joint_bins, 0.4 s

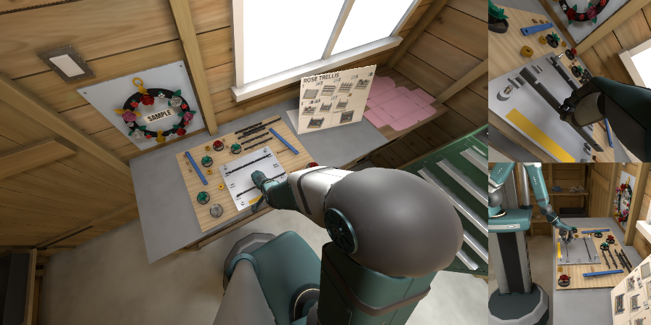R joints -78 28 138 -26 -14, 144 421 874, 15 1 -99, 2 100 2, 0, tips 15 40 124, 24 53 125, 7 54 125. Torso joints 654. Base. Head 63 63. Camera -31 230 1585, 21 41 -89, 89 -45 0

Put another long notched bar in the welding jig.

129 138 130 110 130 0 128 128 128 128 128 128 128 128 128 128 128 128 128 128 128
